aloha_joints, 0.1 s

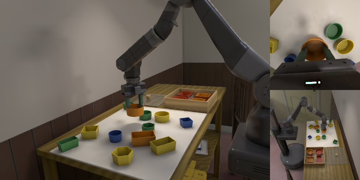R joints -5 48 78 0 55 34, 613 -13 917, 0 0 -100, -48 -88 0, 57. Torso joints 481. Base. Camera 70 786 1243, 54 -81 -24, -84 -54 -6
[-0.095, 0.831, 1.357, -0.002, 0.953, 0.596, 0.52, 0.481, 0.000, 0.000, 0.000]

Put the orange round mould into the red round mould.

[-0.009, 0.798, 1.368, -0.002, 0.976, 0.510, 0.53, 0.481, 0.000, 0.000, 0.000]
